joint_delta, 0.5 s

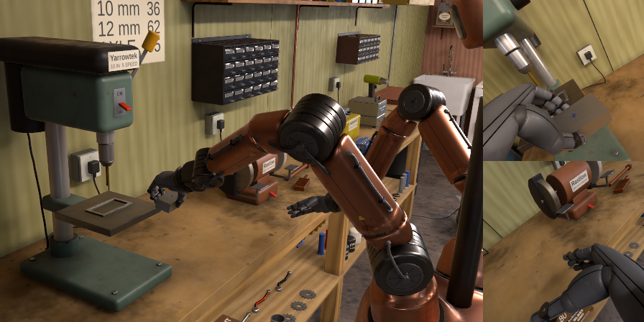R joints -14 40 -12 127 -12 -44 80, 541 -45 1007, 45 81 -38, 77 -57 -29, 81, tips 13 -10 103, 18 89 104, 3 90 105, -11 90 102. L joints 47 15 29 107 28 -5 -33, 559 374 1134, 44 -19 -88, -84 -44 -32, 34, tips 12 -12 104, 17 -59 105, 3 -59 105, -11 -59 102. Torso joints 152. Camera -475 983 1605, 74 -60 -30, -62 -78 3

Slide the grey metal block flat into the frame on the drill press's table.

L423651331123401831551485t500471492i500515496m500510497r500505499
